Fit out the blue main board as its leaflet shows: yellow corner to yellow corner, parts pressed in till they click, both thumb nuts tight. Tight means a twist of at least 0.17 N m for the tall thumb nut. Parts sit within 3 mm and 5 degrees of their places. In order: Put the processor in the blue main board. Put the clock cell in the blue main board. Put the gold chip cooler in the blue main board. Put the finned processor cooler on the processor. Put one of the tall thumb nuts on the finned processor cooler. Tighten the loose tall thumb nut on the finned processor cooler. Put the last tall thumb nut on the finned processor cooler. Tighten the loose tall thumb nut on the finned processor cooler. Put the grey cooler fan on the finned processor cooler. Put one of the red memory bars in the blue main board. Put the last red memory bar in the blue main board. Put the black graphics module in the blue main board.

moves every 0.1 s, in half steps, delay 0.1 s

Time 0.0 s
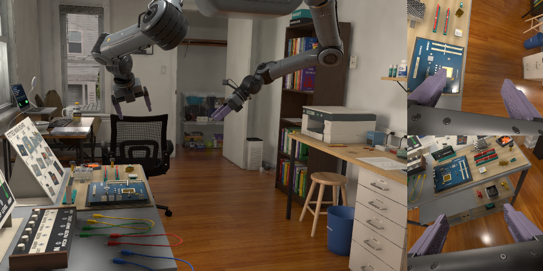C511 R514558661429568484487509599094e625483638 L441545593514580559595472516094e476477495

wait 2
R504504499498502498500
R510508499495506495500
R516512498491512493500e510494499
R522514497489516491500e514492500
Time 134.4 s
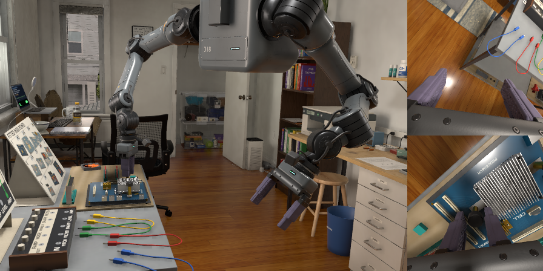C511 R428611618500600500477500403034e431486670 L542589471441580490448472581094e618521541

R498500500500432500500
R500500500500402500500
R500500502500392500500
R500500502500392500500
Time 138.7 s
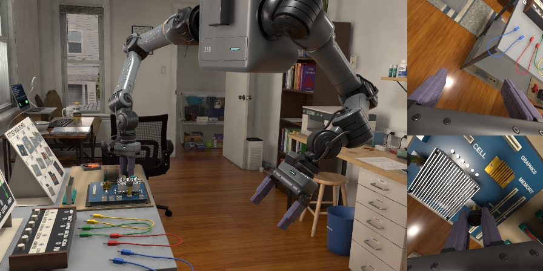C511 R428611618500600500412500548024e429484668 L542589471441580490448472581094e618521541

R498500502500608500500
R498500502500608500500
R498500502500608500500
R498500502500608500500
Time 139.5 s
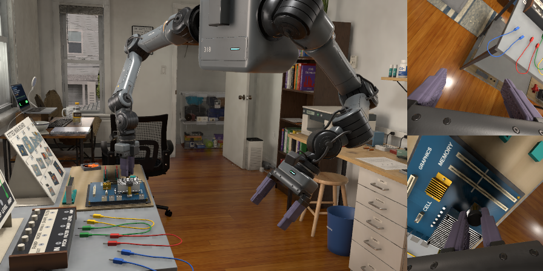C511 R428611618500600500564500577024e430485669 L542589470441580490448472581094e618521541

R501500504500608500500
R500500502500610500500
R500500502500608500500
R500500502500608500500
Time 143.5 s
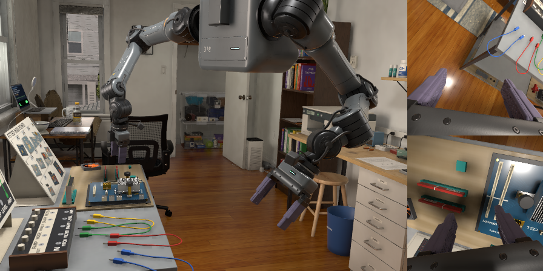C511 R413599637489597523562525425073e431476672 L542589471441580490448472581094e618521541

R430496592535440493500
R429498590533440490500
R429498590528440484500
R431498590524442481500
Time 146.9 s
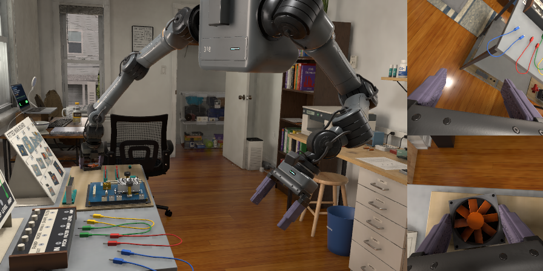C511 R368625696477587543588500547079e429504658 L542589471441580490448472581094e618521541

R500500500500500500490
R500500500500500500490
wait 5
R501476496
R507452489500496498500
R520440471497486496500
R537442443495476495500
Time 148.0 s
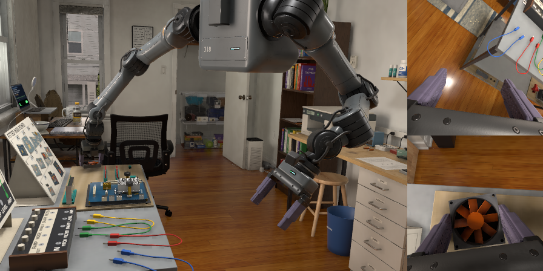C511 R369620694476587543588500548079e429498662 L542589470441580490448472581094e618521541

R550456423495470493500
R557472414495466493500
R561484411495464493500
R559490409493464495500
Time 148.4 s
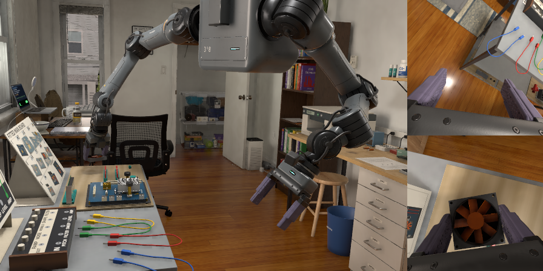C511 R379610679472590534575498566079e431480671 L542589471441580490448472581094e618521541

R559492409494464497500
R559492409496464497500
R559490409496462499500
R559490409496462501500
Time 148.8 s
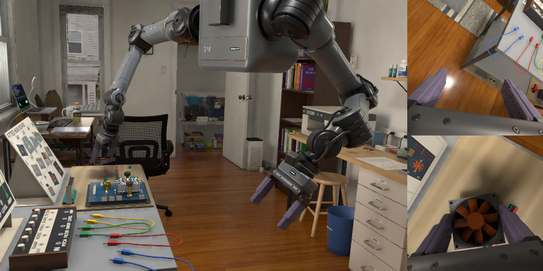C511 R392607659467592522554499584079e433474674 L542589471441580490448472581094e618521541

R559490411498464500500
R557490410498464502500
R559490409498464502500
R559490411499464504500
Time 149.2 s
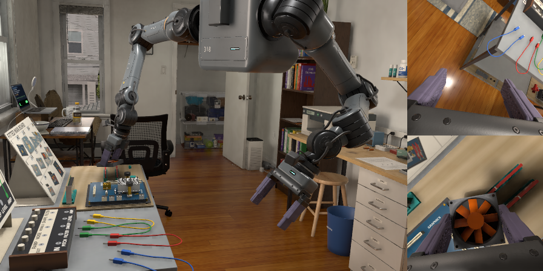C511 R407605636461592509524501597079e433475674 L542589471441580490448472581094e618521541

R559490409499464506500
R559490411499464506500
R555492412499464508500
R553498416501466508500e502558486
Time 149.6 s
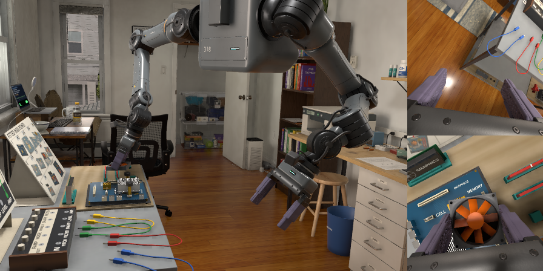C511 R418602619457590499500502600079e434480673 L542589471441580490448472581094e618521541

R547504427501472508500e501564480
R537510443501478508500
R524518467501486504500
R510520487500494502500
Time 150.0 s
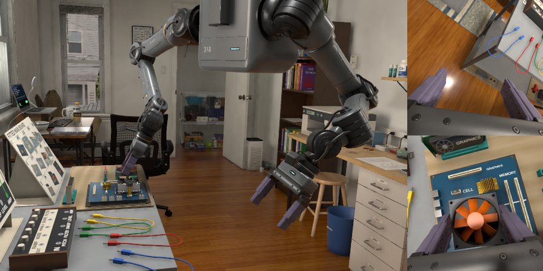C511 R429603603453588490478500598079e434494669 L542589471441580490448472581094e618521541

R499512496
hold
hold
hold
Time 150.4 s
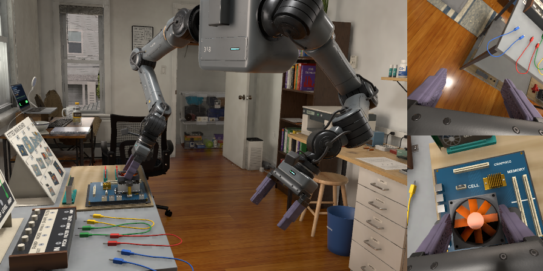C511 R430606601453587488476500597079e435498668 L542589471441580490448472581094e618521541

R500504500498498500500
R500508500
R502510500
R500510500
R500510500
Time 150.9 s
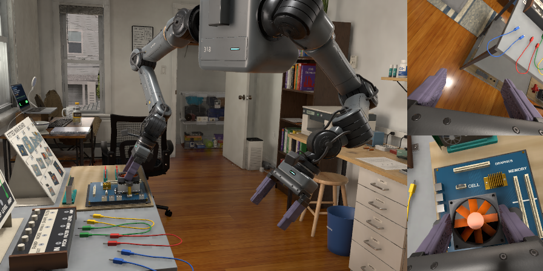C511 R430607601453587487475501597079e435498668 L542589471441580490448472581094e618521541

R500510500
hold
R500502500500498500500
hold
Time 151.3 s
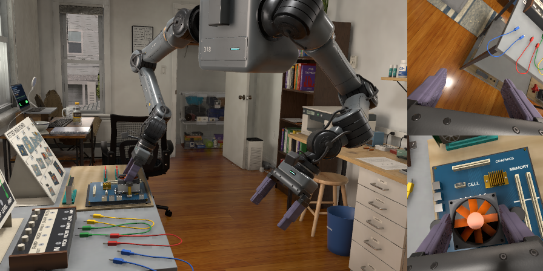C511 R430609601453587487475500597079e436500667 L542589471441580490448472581094e618521541

hold
R498504500
R498506500
R498510500
R498514500
R498516500
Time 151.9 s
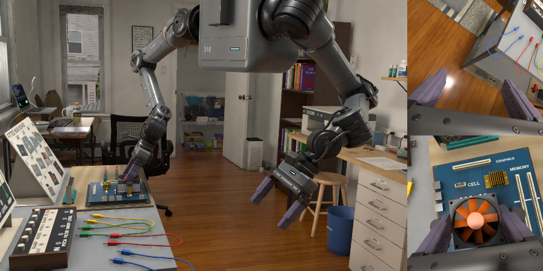C511 R430609601453587487474501597079e436500667 L542589471441580490448472581094e618521541

R496520501
R496522501
R496524501
hold
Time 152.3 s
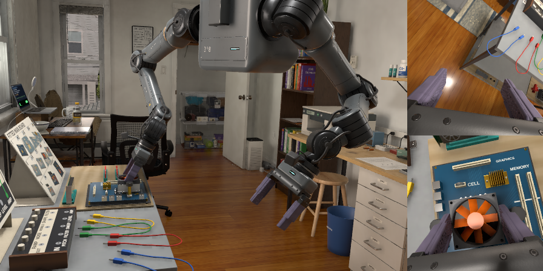C511 R430610601453587487474501597079e436500667 L542589471441580490448472581094e618521541

R496522501
R496516501
R498510500
R498504500
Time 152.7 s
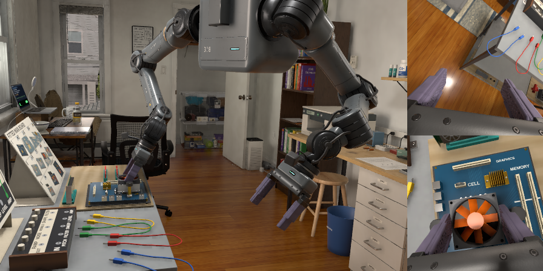C511 R430610601453587487474501597079e436500667 L542589471441580490448472581094e618521541

R500500500
hold
R500498500
hold
hold
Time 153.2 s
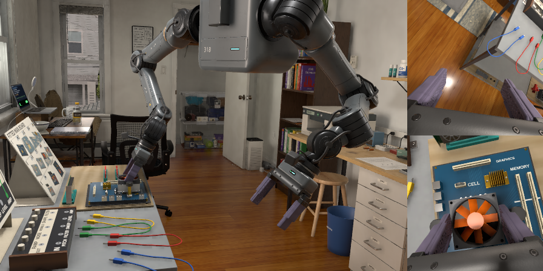C511 R430610601453587487474501597079e436500667 L542589471441580490448472581094e618521541

R500498500500500500510
R500498500500500500506
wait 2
R500490500
R500472500
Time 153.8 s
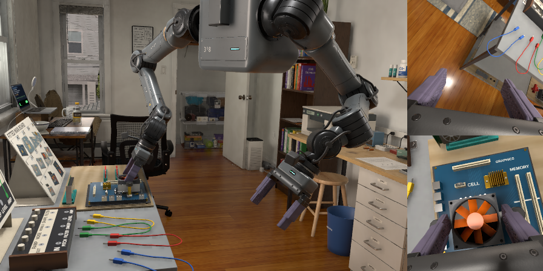C511 R430610601453587487474501597087e436500667 L542589471441580490448472581094e618521541

R500462502
R500470500
R500482498
R500492500
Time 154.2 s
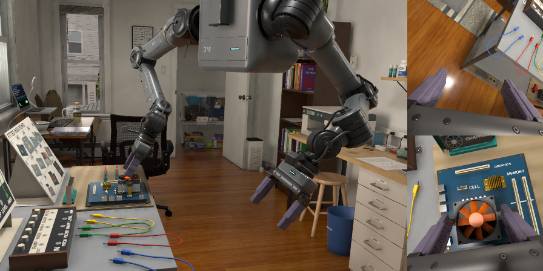C511 R430603601453587487474501597085e435496669 L542589471441580490448472581094e618521541

hold
hold
hold
R492492519499514494460
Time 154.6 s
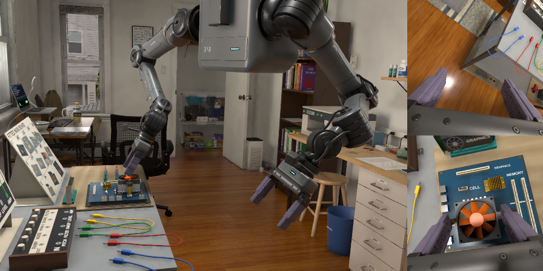C511 R430602601453587487474501597085e435495669 L542589471441580490448472581094e618521541

R483486541496530488460
R474488560496544486460
R473494570498554484500
R470498579498560484500
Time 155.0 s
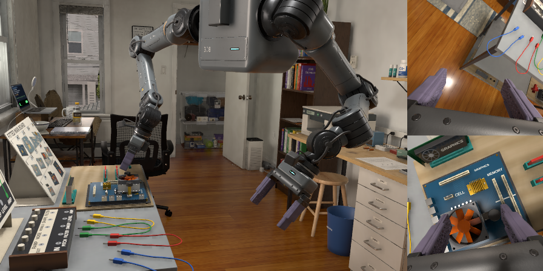C511 R426600611458591496500504600080e434486672 L542589471441580490448472581094e618521541

R467500587500564486460
R467500589503568490466
R467500589505570491500
R465500589507570495500
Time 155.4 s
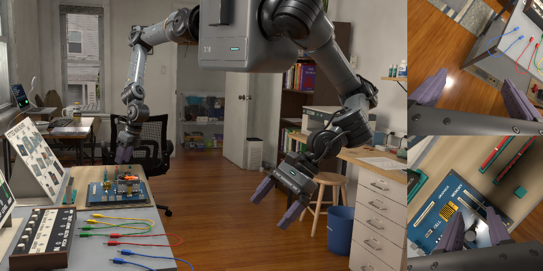C511 R419600629469594514548503588032e433476673 L542589471441580490448472581094e618521541

R465500589508568499500
R467506587510568503500
R469514587513568504500
R473530572511558507500
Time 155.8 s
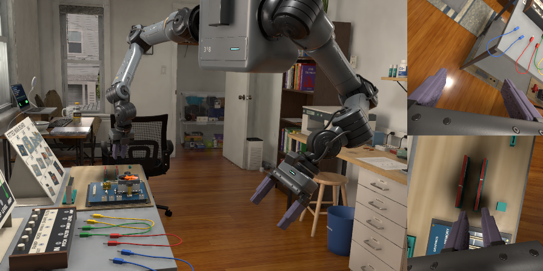C511 R411601651483592536589498546024e432477672 L542589471441580490448472581094e618521541

R479544555511544507500
R490546532509526505500
R496536513
R499520504
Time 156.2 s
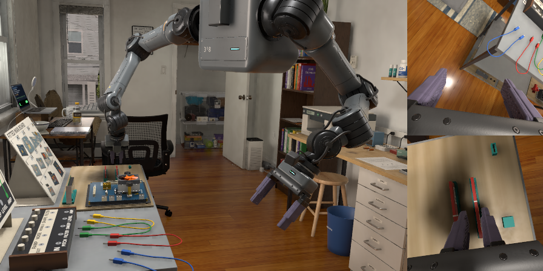C511 R408609659488589544597500525024e431484670 L542589471441580490448472581094e618521541

R500506502500500500500
hold
R500500500
hold
R499512506
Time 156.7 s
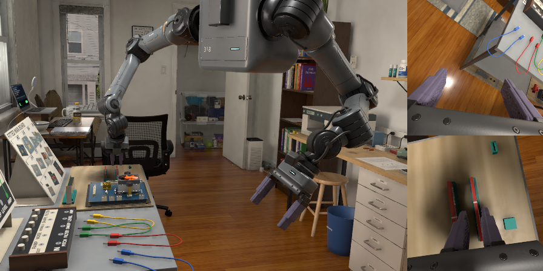C511 R408611660488589544597500525024e431486669 L542589471441580490448472581094e618521541

R498526514500502500500
R496534519
R496536519
R496530515
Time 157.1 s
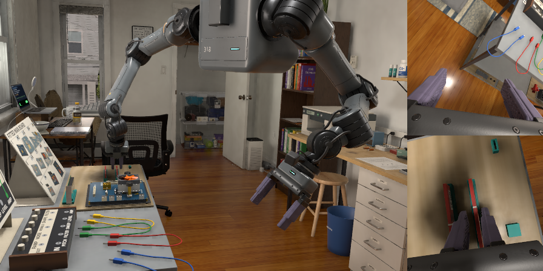C511 R407617663489589544597500524024e431489668 L542589471441580490448472581094e618521541

R497520510
R499510506
hold
hold
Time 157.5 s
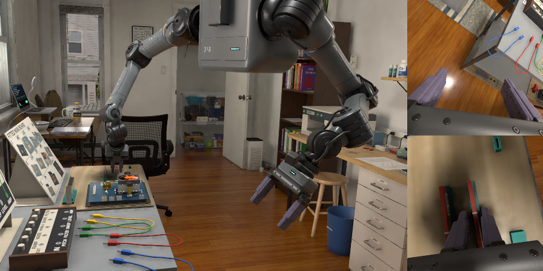C511 R406621665489589544597500524024e431492667 L542589471441580490448472581094e618521541

R500500500500500500476
hold
hold
hold
hold
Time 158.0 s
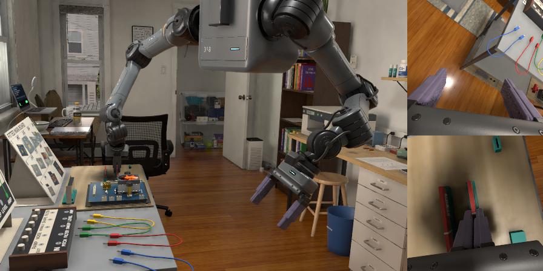C511 R407621665489589544597500525006e431492667 L542589471441580490448472581094e618521541

hold
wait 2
R500482500
R499462496498498500500
R506456481496480497500
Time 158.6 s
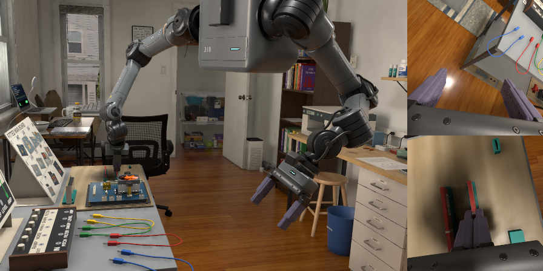C511 R407618665489589544597500525006e431491668 L542589471441580490448472581094e618521541

R513460462491460491500
R520476451489446489500
R519488447489440491500
R519494445489438495500
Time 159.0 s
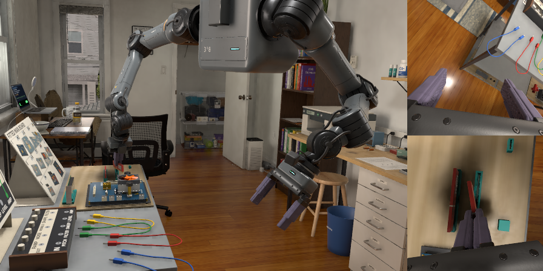C511 R410611656482593533584497555006e432481672 L542589471441580490448472581094e618521541

R519494445490436497500
R521494445492436499500
R519494445494436503500
R519494445497436506500
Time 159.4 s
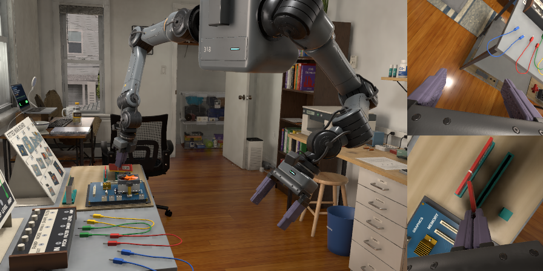C511 R414609644471595515548500588006e433476674 L542589471441580490448472581094e618521541

R521492443499436508500
R521494445500438512500
R519498447500440514500
R518506453502448514500
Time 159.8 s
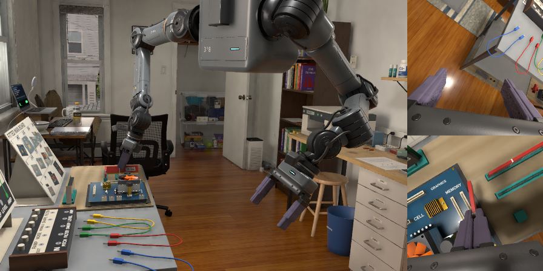C511 R419608632461592499502502600006e434477675 L542589471441580490448472581094e618521541

R513516462502460512500
R507522477501474508500
R503520492
R502512498
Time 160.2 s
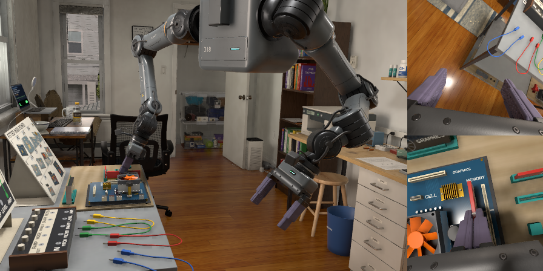C511 R421611625456589489476500597006e436484674 L542589471441580490448472581094e618521541

R500504500500498500500
hold
hold
R500500500
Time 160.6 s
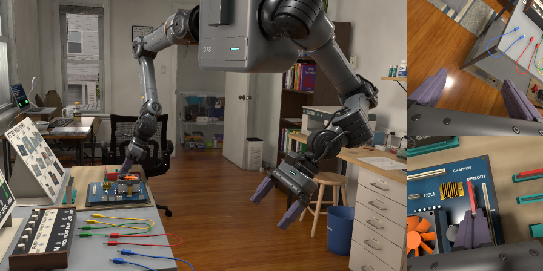C511 R421612625456589488475500597006e436485674 L542589471441580490448472581094e618521541

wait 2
R500504500
R500508502502502500500
R500510502
R500510500500500500500
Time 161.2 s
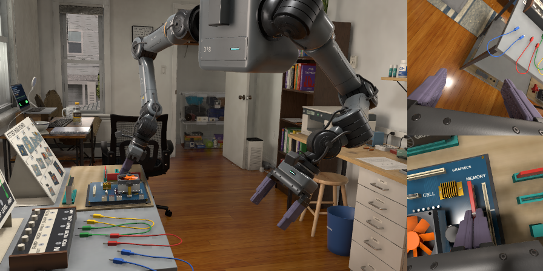C511 R421613625456589489476500597006e436486674 L542589471441580490448472581094e618521541

R500508500
R502508500
hold
hold
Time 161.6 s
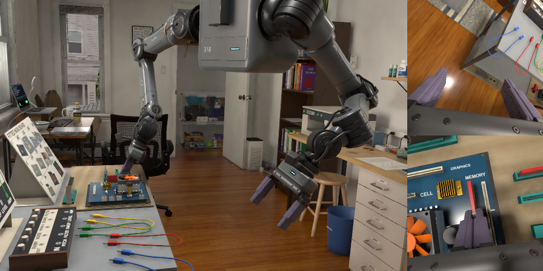C511 R421615625456589489475500597006e436488673 L542589471441580490448472581094e618521541

hold
R500504500
R498508500
R498512500
R498514500
R498516500
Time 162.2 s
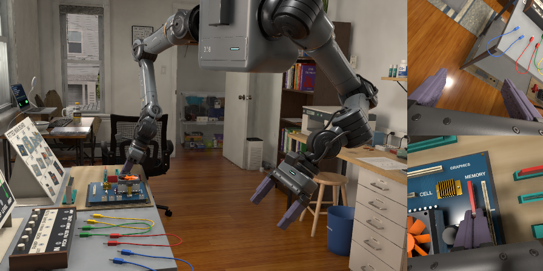C511 R421616625456589489475500597006e436488673 L542589471441580490448472581094e618521541

R498518500
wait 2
R498514500
R500508500
R500504500
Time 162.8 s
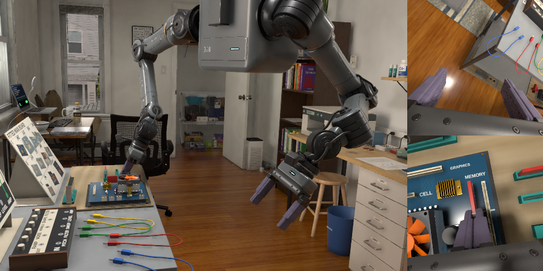C511 R421616625456589489475500597006e436488673 L542589471441580490448472581094e618521541

R500502500
R500500500
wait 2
R500500500500500500510
R500500500500500500507
hold
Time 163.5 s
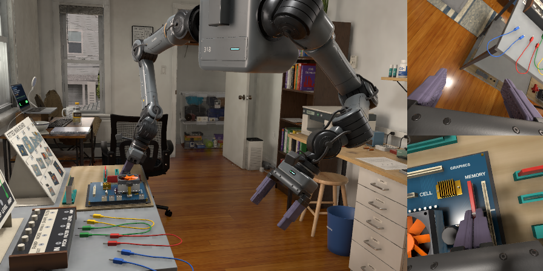C511 R421616625456589489475500597006e436488673 L542589471441580490448472581094e618521541

hold
hold
hold
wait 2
R500478500
